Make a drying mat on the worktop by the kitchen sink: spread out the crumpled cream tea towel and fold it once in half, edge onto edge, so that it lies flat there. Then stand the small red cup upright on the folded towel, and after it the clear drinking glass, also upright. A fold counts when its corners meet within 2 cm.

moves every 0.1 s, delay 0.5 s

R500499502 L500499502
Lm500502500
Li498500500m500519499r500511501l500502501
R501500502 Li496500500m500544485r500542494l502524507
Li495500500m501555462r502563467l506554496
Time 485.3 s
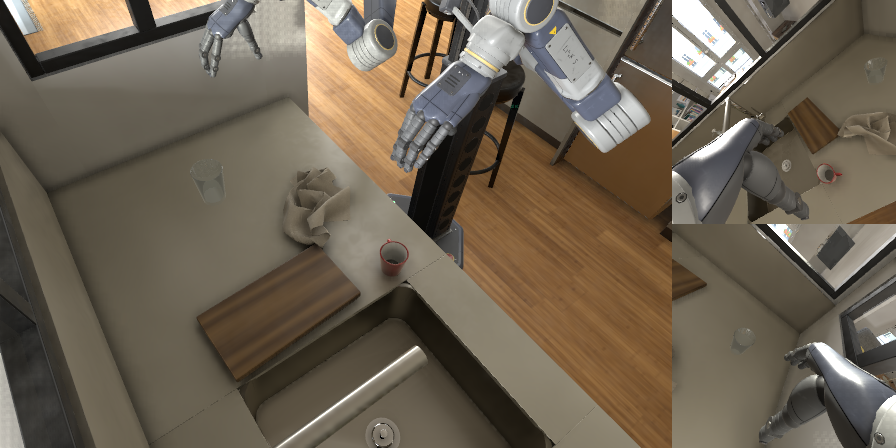C552 R447639476500600500418500443096t515488623i521606624m504606625r487607622l472604602e525636491 L540618387500600500582500557096t515512623i521394624m504394625r487393622l472396602e621616403

L501499502m502541456r503551448l507561468
Li498500500m502518469l505539455
Lm501504487l501511465
Lm500501494l500499484
Lm500500496r500499495l500499494
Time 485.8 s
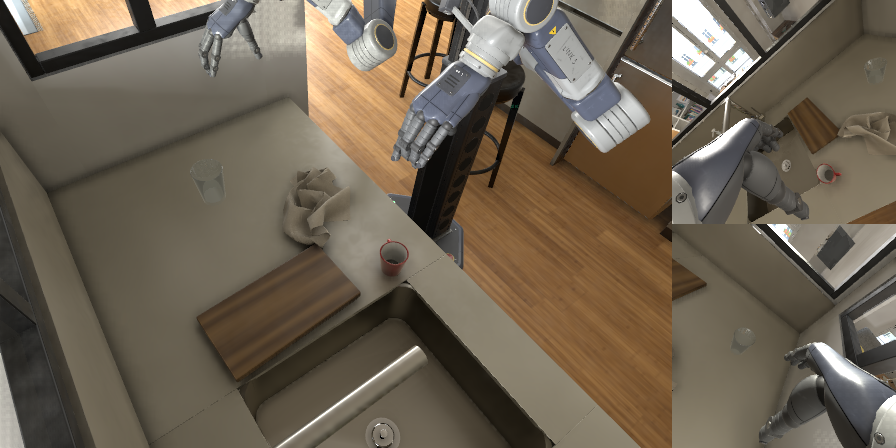C552 R447639476500600500418500443096t515488623i521606624m504606625r487607622l472604602e525636491 L540618387500600500582500557080t515512623i517394624m504439609r488437613l474423609e621616403

Rm500498500 Lm500500497
Ri498500500m500481499r500489501l500498501
Ri496500500m500456485r500458494l502476507
Ri495500500m502445462r502437467l506446496
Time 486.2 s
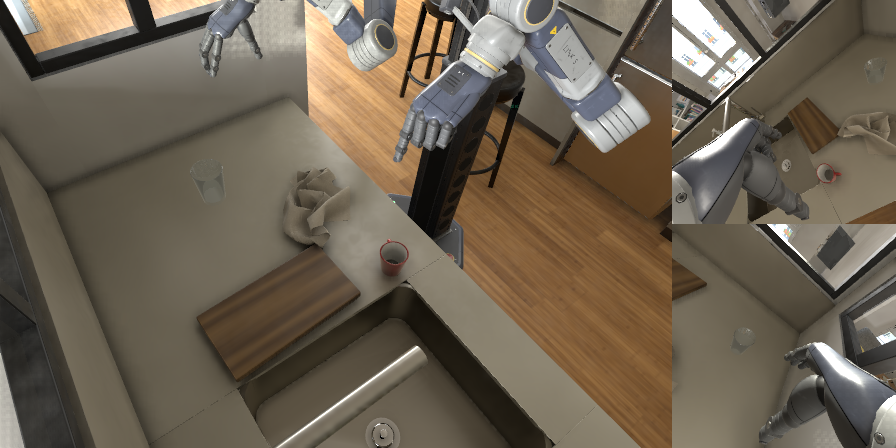C552 R447639476500600500418500443096t515488623i521606624m504606625r487607622l472604602e525636491 L540618387500600500582500557072t515512623i515395624m506457577r490461570l478461562e621616403

Rm502459456r503449447l507439468
Ri498500500m502482469r502477457l505461455
Rl501489465
Rm500499494r500500496l500500486
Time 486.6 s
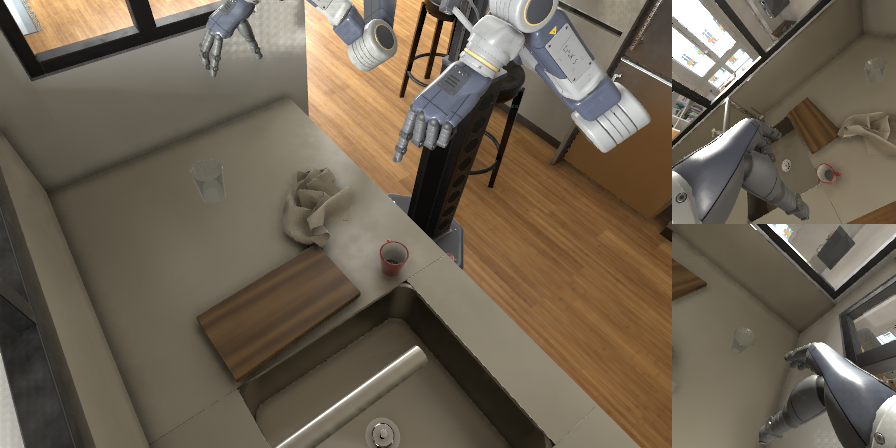C552 R447639476500600500418500443092t515488623i519606624m504584623r487590622l472598605e525636491 L540618387500600500582500557072t515512623i515394624m506456575r490460566l478461560e621616403

Rm500500495r500500498l501500496
Rr500500498l501500498
R500500502r500500498l501500498e500499501 L500500502e500500500
Rr500500498e501498501 Le501499501
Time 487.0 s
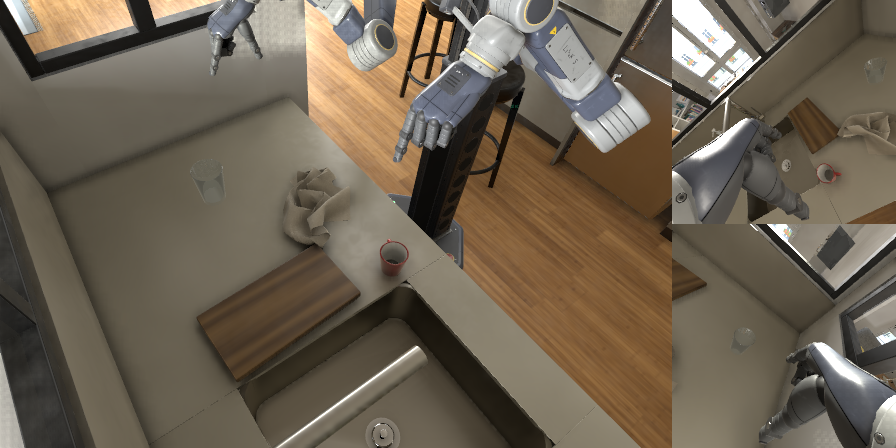C552 R447639476500600500418500443071t515488623i516605624m506543579r490539571l479538566e525636491 L540618387500600500582500557072t515512623i515394624m506456575r490460566l478461560e621616403

Rr500500498l500500499e503497502 Le502498501
Re504497503 Le502498502
R501500501r500501499l500501499e504496503 Le503497502
Rr500501499e505495504 Le503497503
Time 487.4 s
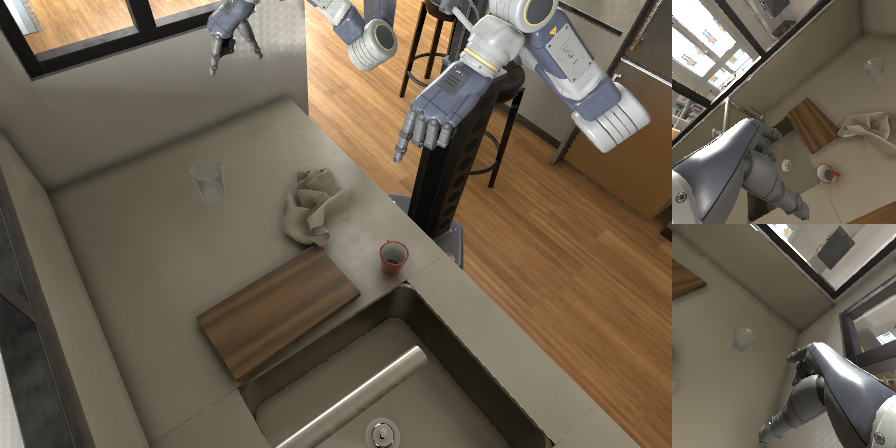C552 R447639476500600500418500443072t515488623i515605624m506543574r490539569l479538562e525636491 L540618387500600500582500557072t515512623i515394624m506456575r490460566l478461560e622616403

Re505494505 L501500502e503496503
Re505493505 Le504495504
Re505493505 Le504495504
Re505493505 Le503495504
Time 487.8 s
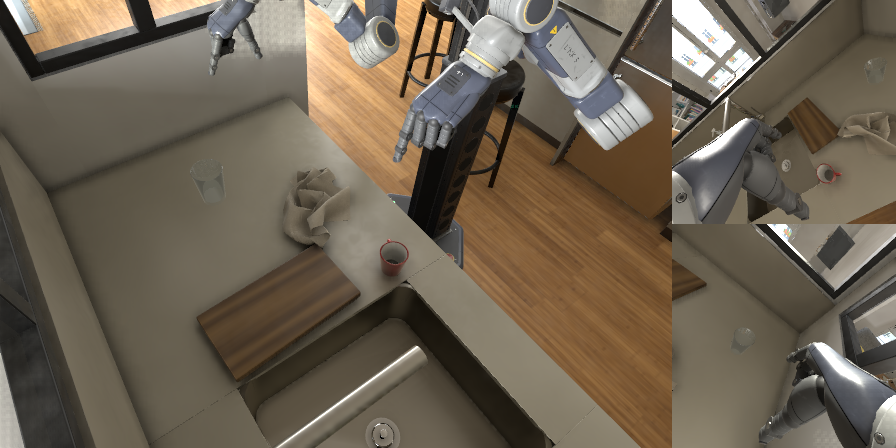C552 R447639476500600500418500443072t515488623i515605624m506543574r490540567l479539560e527634492 L540618387500600500582500557072t515512623i515394624m506456575r490460566l478461560e623614404

Re505493506 Le502495504
Re505492506 Le503494505
Re505491506 Le503494505
Re505491506 Le503494505
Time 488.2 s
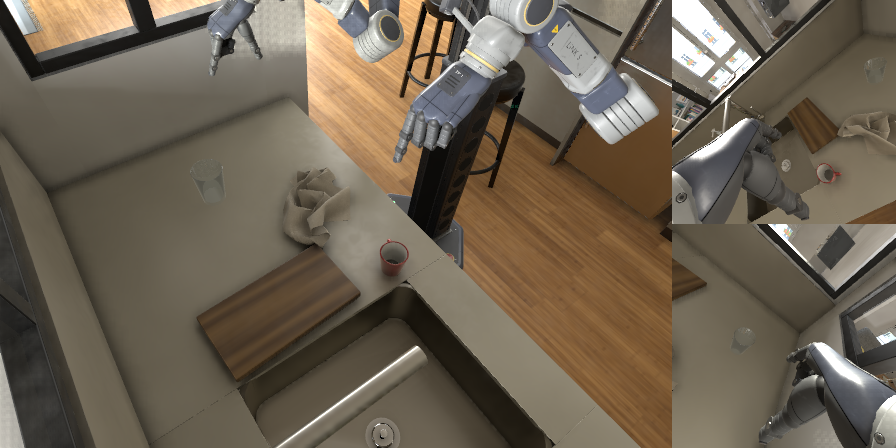C552 R447639476500600500418500443072t515488623i515605624m506543574r490540566l479539560e529631494 L540618387500600500582500557072t515512623i515394624m506456575r490460566l478461560e625612406

Re504492506 L500499502e502494505
R500499502e503493505 Le501495504
Re502495504 Le501496503
L501498501
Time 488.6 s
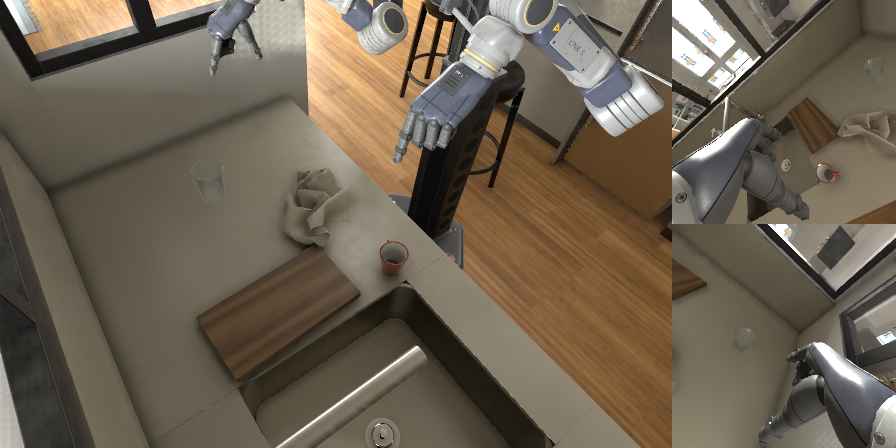C552 R447639476500600500418500443072t515488623i515605624m506543574r490540566l479539560e532627496 L540618387500600500582500557072t515512623i515394624m506456575r490460566l478461560e626610408

Re500497501 Le500498501
L500498502
hold
R501499502
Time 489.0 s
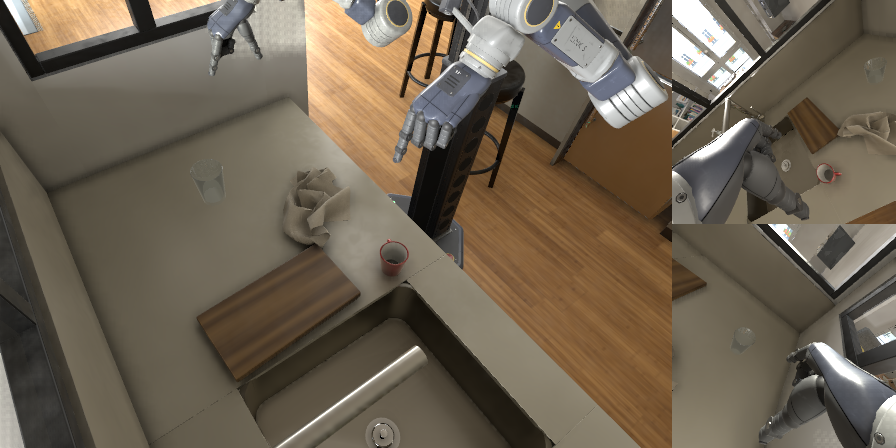C552 R447639476500600500418500443072t515488623i515605624m506543574r490540566l479539560e533625499 L540618387500600500582500557072t515512623i515394624m506456575r490460566l478461560e627607410

hold
hold
hold
R499498501
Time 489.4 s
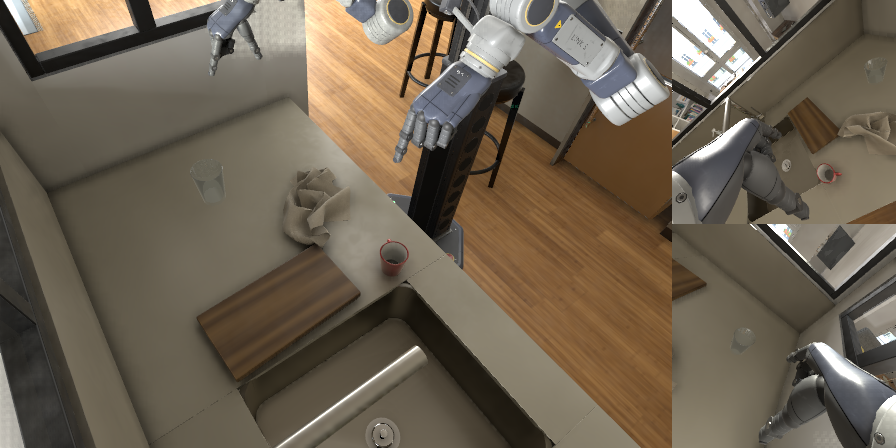C552 R447639476500600500418500443072t515488623i515605624m506543574r490540566l479539560e534624499 L540618387500600500582500557072t515512623i515394624m506456575r490460566l478461560e628607410

R498496499499500502500e496503503
R496494496499500504500e494508506
R495493493499499505500e492510508
R496492490499498505500e489512511
R497493487498498506500e488515514
R500496484498497506500e488517517
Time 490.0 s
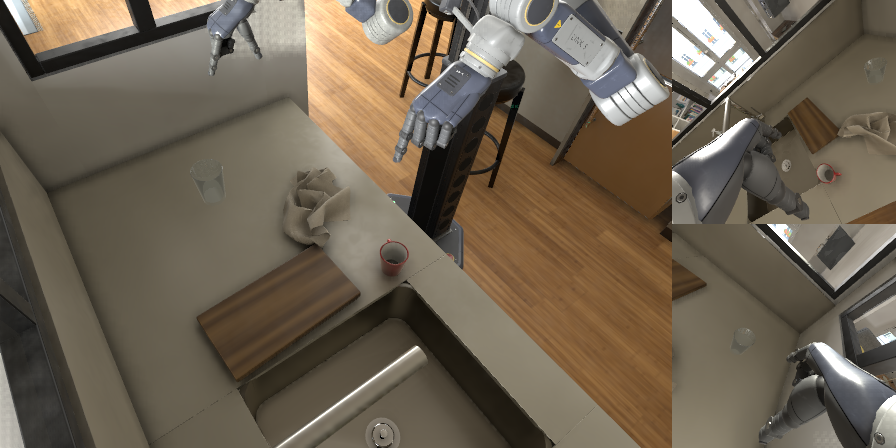C552 R446638475499600500418499443072t515488623i515605624m506543574r490540566l479539560e533624499 L540618387500600500582500557072t515512623i515394624m506456575r490460566l478461560e628607410

R505500481499495505500e487518519
R509506480500494504500e487518522
R514514479500494502500e488519524
R520521480501493500500e489518526
